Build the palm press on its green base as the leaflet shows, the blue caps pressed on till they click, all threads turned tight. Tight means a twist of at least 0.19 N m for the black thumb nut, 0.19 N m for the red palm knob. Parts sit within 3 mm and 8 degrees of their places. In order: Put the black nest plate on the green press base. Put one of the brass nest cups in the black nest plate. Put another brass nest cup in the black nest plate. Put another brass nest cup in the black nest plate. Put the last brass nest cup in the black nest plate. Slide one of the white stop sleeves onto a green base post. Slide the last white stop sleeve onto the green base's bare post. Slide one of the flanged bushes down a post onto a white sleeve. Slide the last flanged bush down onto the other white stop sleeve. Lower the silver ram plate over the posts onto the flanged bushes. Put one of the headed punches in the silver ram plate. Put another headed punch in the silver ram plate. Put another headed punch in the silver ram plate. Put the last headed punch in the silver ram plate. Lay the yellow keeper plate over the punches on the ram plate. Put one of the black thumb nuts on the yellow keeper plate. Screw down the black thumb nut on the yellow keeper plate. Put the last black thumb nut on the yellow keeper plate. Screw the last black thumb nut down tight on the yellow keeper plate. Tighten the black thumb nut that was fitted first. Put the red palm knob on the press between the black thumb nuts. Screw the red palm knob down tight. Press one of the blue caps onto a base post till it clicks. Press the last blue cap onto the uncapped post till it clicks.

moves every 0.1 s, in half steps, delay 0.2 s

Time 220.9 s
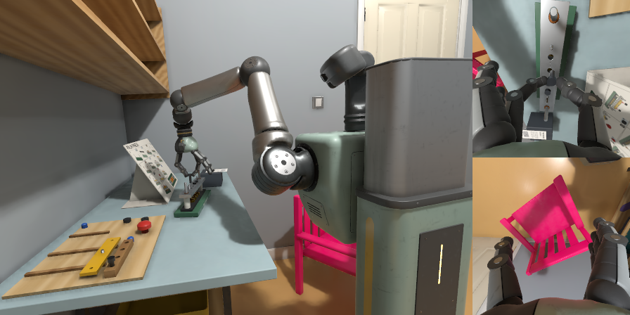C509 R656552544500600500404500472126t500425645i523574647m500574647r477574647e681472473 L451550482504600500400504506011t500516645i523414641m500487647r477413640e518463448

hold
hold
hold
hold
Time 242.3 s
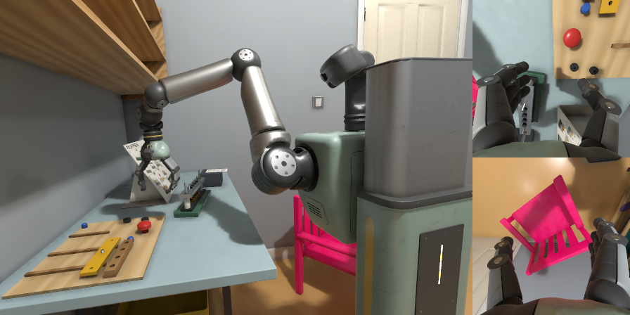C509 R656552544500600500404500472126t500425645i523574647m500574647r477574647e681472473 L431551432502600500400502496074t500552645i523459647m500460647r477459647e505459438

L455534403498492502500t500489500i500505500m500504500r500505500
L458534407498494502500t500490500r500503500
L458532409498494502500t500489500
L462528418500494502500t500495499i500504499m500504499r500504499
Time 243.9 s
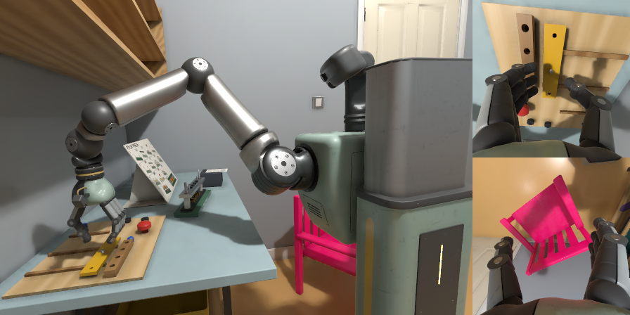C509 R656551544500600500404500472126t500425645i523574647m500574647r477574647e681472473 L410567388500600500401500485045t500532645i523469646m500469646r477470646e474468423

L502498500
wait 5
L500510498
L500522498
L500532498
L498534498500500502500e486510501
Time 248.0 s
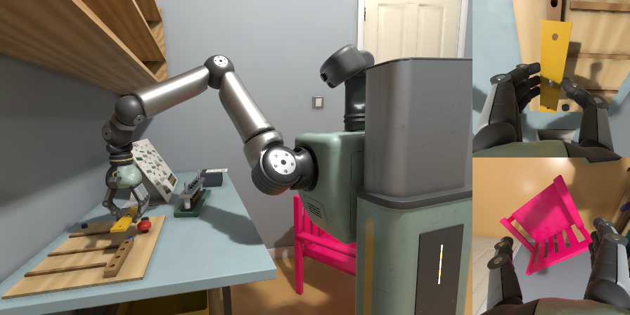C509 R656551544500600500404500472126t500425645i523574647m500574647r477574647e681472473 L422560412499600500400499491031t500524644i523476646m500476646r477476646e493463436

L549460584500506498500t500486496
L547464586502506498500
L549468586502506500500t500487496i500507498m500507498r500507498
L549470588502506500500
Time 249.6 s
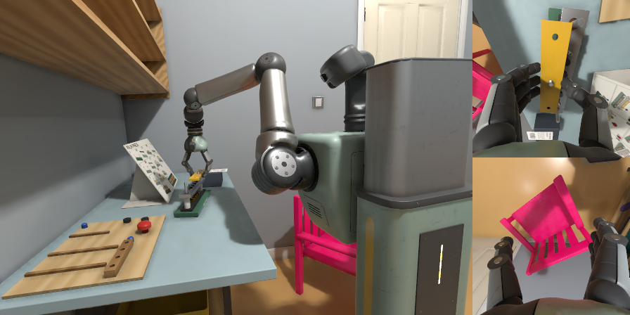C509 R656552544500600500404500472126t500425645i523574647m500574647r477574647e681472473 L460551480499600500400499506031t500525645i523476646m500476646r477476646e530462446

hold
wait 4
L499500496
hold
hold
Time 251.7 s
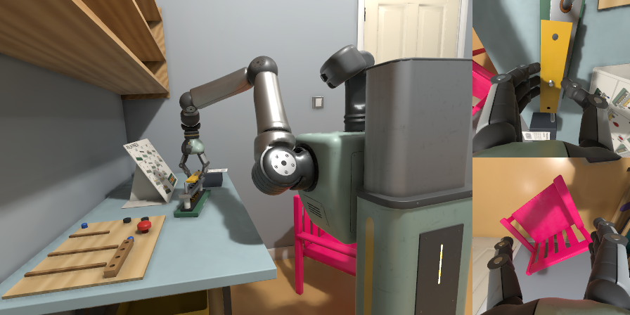C509 R656551544500600500404500472126t500425645i523574647m500574647r477574647e681472473 L454553484501600500400501507031t500525645i523476646m500476646r477476646e522463449

L490506502
hold
hold
hold
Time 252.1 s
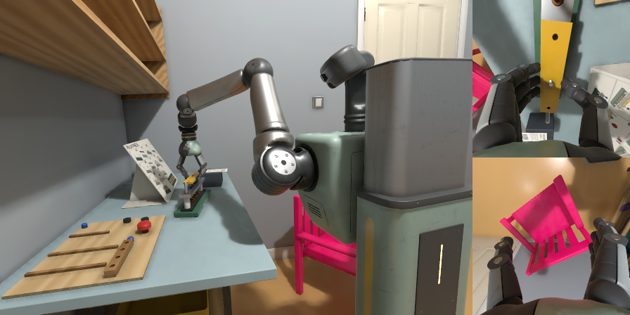C509 R656552544500600500404500472126t500425645i523574647m500574647r477574647e681472473 L452555485501600500400501507031t500525645i523476646m500476646r477476646e520464450

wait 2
L500500498
L500504498
L500506498
L500504498
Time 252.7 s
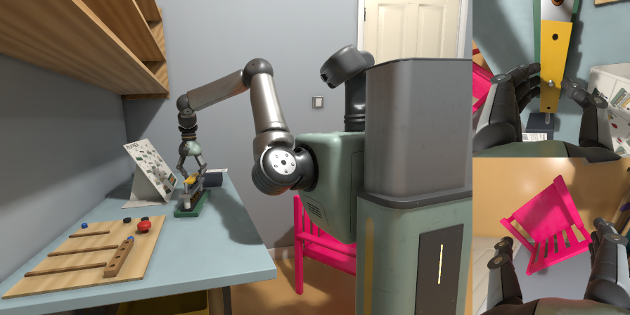C509 R656551544500600500404500472126t500425645i523574647m500574647r477574647e681472473 L452555485501600500400500507031t500525645i523476646m500476646r477476646e520464450

L500504498
L502504498
L502504498
L500504498
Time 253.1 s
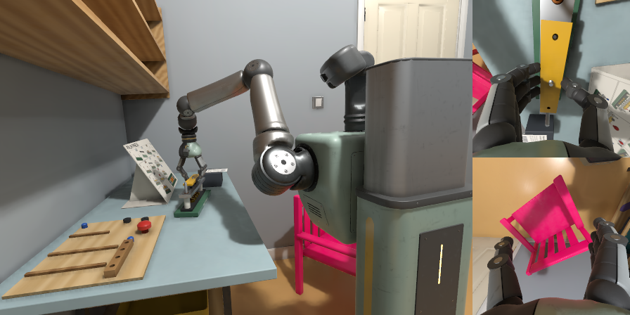C509 R656552544500600500404500472126t500425645i523574647m500574647r477574647e681472473 L452556485501600500400501507031t500525645i523476646m500476646r477476646e520465451

L500504498
L500506498
L500506498
L500506498
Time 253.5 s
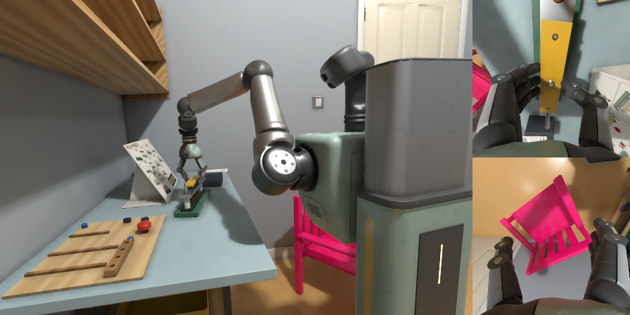C509 R656551544500600500404500472126t500425645i523574647m500574647r477574647e681472473 L452558485501600500400501507031t500525645i523476646m500476646r477476646e520465451

L500504498
L500502498
hold
hold
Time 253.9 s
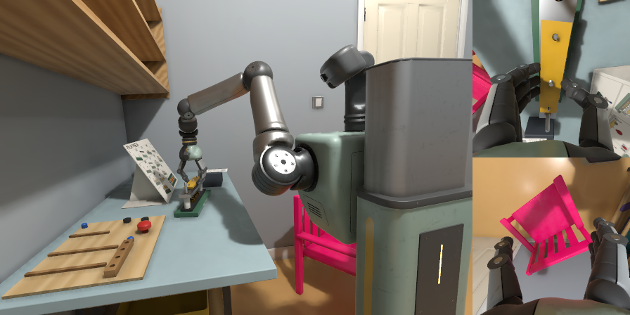C509 R656552544500600500404500472126t500425645i523574647m500574647r477574647e681472473 L452559485501600500400501507031t500525645i523476646m500476646r477476646e520466452

Lt500491498i500503500m500504499r500503500
Lt500507504i500486503m500491503r500486503
Lt500528506i500451500m500474504r500455501
Lt500543502i500436491m500457501r500429486
Lt500545497i500442484m500462498r500443486
Lr500467485
Li500483490m500487497r500487491
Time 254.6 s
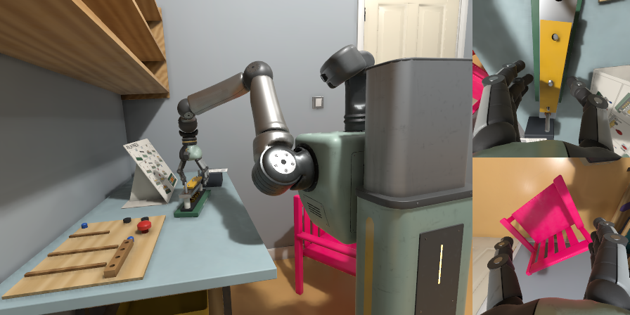C509 R656552544500600500404500472126t500425645i523574647m500574647r477574647e681472473 L452559485501600500400501507088t500551650i523427646m500446651r477425646e520466452

Li500490493r500489492
Li500493494
L497490495t500498499m500504499
L494474491t500494500i500498498m500508500
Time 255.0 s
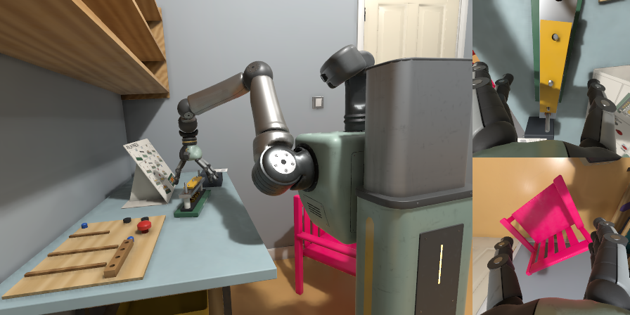C509 R656552544500600500404500472126t500425645i523574647m500574647r477574647e681472473 L452559485501600500400501507126t500574645i523400632m500427647r477401632e520466452

L485462479t500491500m500511500
L471458461t500490500m500510500
L455462444t500490500m500511500
L444466428t500492500m500511500
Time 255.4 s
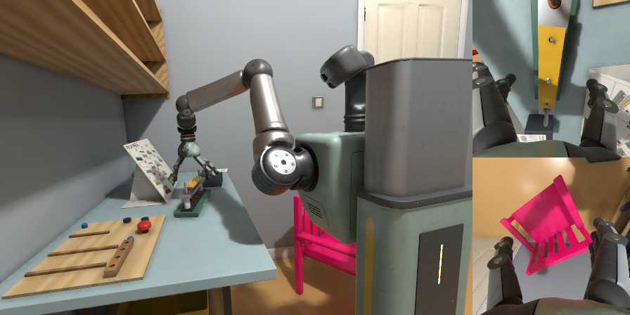C509 R656552544500600500404500472126t500425645i523574647m500574647r477574647e681472473 L450553482500600500400500507114t500567645i523400632m500436647r477398629e518463448

L438474419t500493500m500511500
L433484416t500494500m500511500
L433500416t500494499m500511499
L435518416t500493499m500511500e449506492
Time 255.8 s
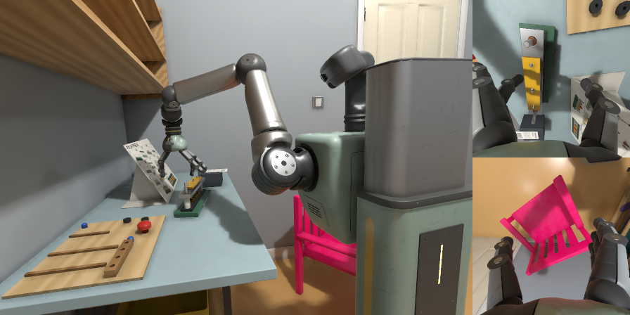C509 R656551544500600500404500472126t500425645i523574647m500574647r477574647e681472473 L437546467501600501400501507091t500558646i523400631m500449647r477398629e510461443

L441536425t500492499m500511500e449514501
L447554434t500491499m500512500e449524511
L458566446498498502500t500491500m500512500e453530518
L471570459t500490500m500512500
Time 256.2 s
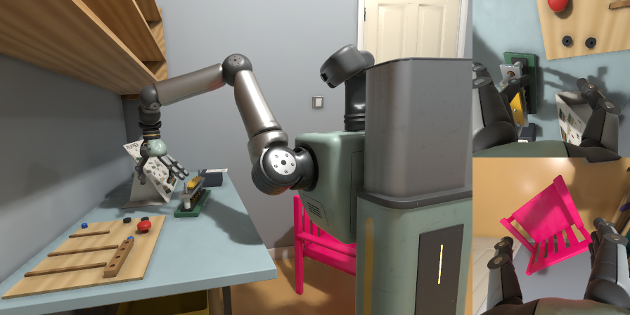C509 R656551544500600500404500472126t500425645i523574647m500574647r477574647e681472473 L423552450501600501400501507072t500551645i523400631m500462647r477398629e498464442

L482564473t500491500m500505500
L488554484t500491500m500505500
L494542491t500490500
L497532495t500488500
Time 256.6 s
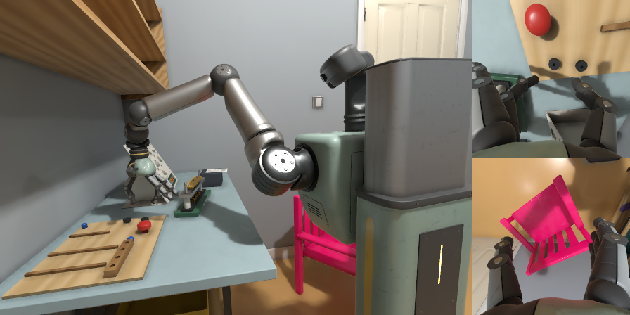C509 R656551544500600500404500472126t500425645i523574647m500574647r477574647e681472473 L417567442500600500400500506050t500541645i523400631m500473647r477398629e490470446

L499518496t500492500m500501500
Lt500495499i500499499m500511497r500502501
L502500498t500499500i500498498m500501500r500499500
Lt500497500m500499500
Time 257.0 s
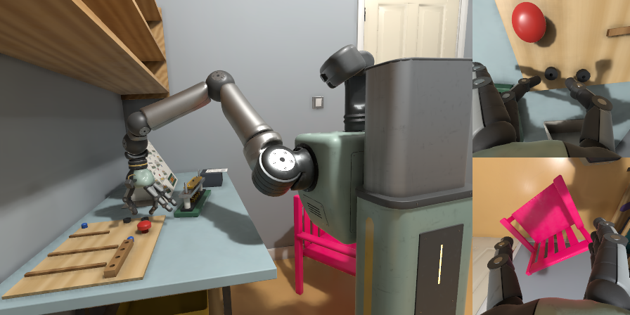C509 R656551544500600500404500472126t500425645i523574647m500574647r477574647e681472473 L416573441500600500400500506038t500531645i523400631m500475647r477398629e488472448

Lt500495499m500502499r500499500
Lt500489497i500501500m500514495r500504503
Lt500499501i500497497m500498501r500500501
L502498500t500500501
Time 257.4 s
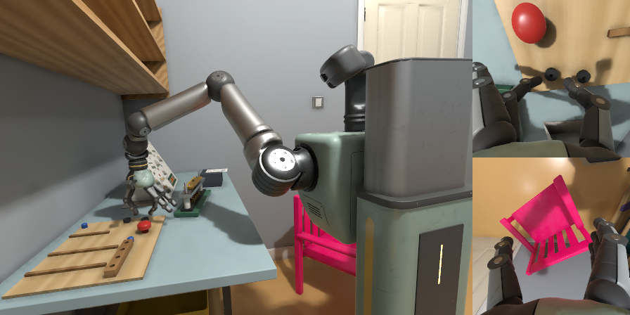C509 R656551544500600500404500472126t500425645i523574647m500574647r477574647e681472473 L416573441500600500400500506031t500527644i523400632m500479645r477397629e488472448

L502498502i500497498r500497498
hold
Li500496496
L500498498
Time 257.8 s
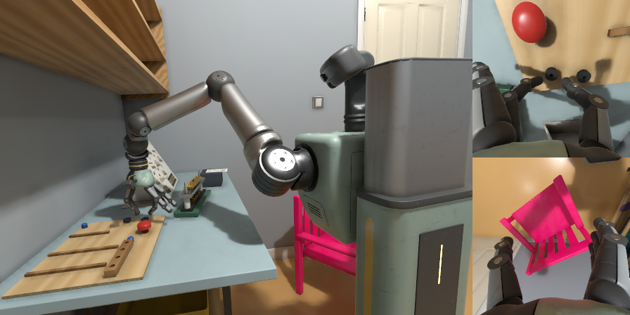C509 R656551544500600500404500472126t500425645i523574647m500574647r477574647e681472473 L417573442500600500400500506031t500526645i523401632m500477647r477397629e489472448

hold
hold
hold
hold
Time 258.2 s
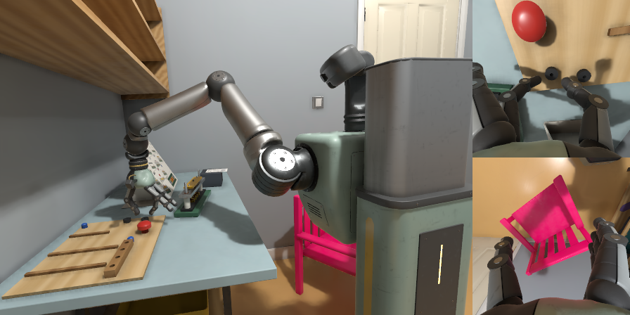C509 R656551544500600500404500472126t500425645i523574647m500574647r477574647e681472473 L416573442500600500400500506032t500526645i523398629m500476647r477397629e489472448

L502508498
L502518498
L500522498
L500520498
L502516498
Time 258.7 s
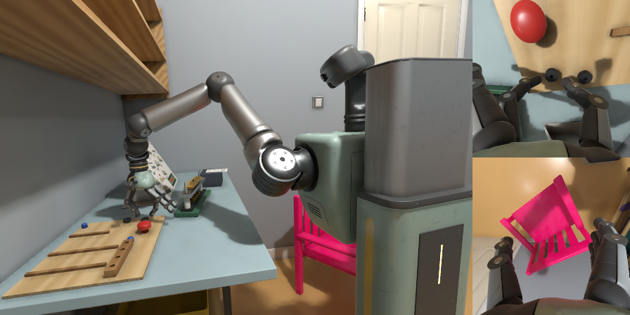C509 R656551544500600500404500472126t500425645i523574647m500574647r477574647e681472473 L417575442500600500400500506032t500526645i523398629m500476647r477397629e487474449

L502510498
L502504498
hold
hold
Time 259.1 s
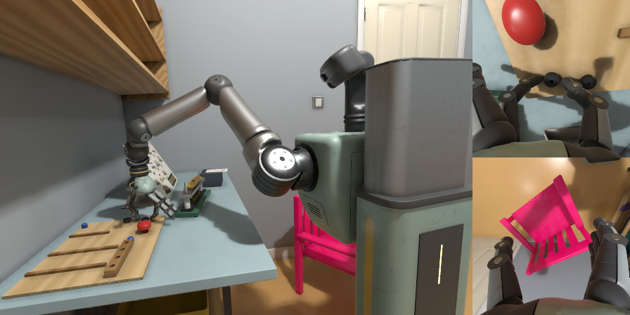C509 R656551544500600500404500472126t500425645i523574647m500574647r477574647e681472473 L416579442500600500400500506032t500526645i523398629m500476647r477397629e487475450

hold
Lt500497500m500504500
Lt500495500m500505500
Lm500506500
Lt500495500m500505500
Lt500495500
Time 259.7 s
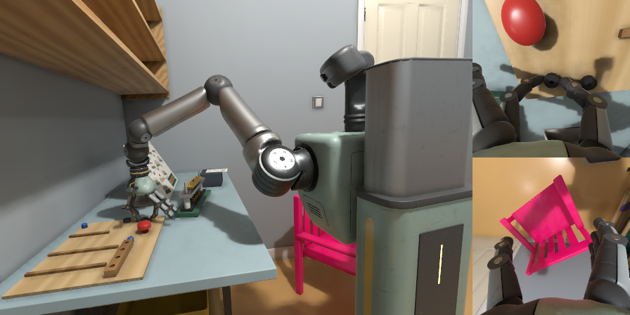C509 R656551544500600500404500472126t500425645i523574647m500574647r477574647e681472473 L417579442500600500400500506025t500523645i523398629m500480647r477397629e487475450

Lt500497499i500501502m500505498r500501501
Lt500497499i500504504m500507497r500504504
Lt500496499i500506505m500509497r500506505
Li500507506r500506505
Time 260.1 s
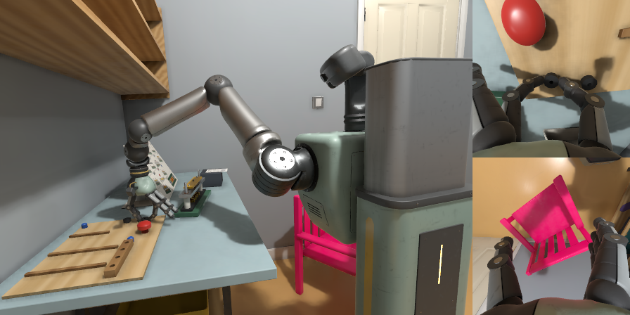C509 R656551544500600500404500472126t500425645i523574647m500574647r477574647e681472473 L417579442500600500400500506021t500521645i523398629m500482647r477398630e487475450

Li500505504m500507498r500505504
Lt500495498r500506504
hold
Lr500504503
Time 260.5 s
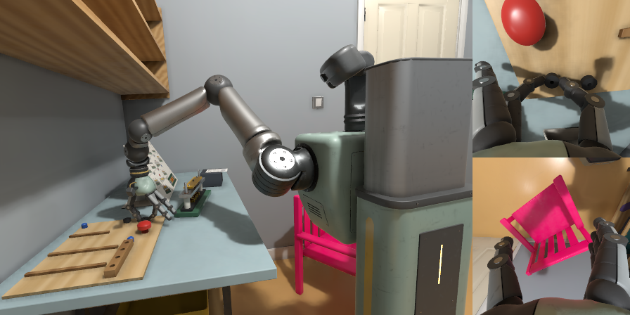C509 R656551544500600500404500472126t500425645i523574647m500574647r477574647e681472473 L417579442500600500400500506020t500521645i523406637m500483646r477405635e487475450

L500492498i500499499r500505503
L502478500
L502458502
L505442505
